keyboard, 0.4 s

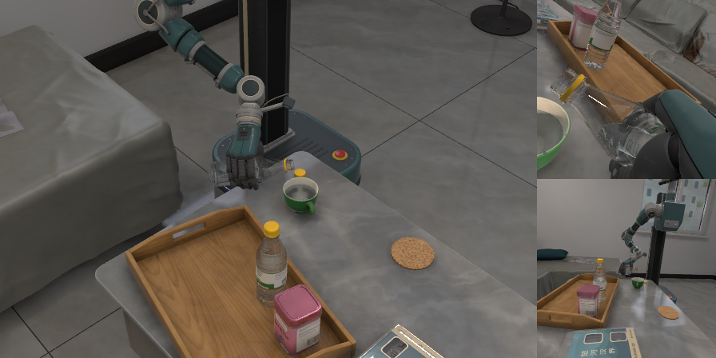R -29 1181 1330, 17 92 -35, -32 -28 -90, 22, tips 16 26 122, 21 65 124, 4 61 123, -12 64 122, -27 87 110. Camera 1249, 0 66 75, 100 0 0

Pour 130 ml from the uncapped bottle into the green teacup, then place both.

> d19 r36 s9 k1 q1 l6 x15
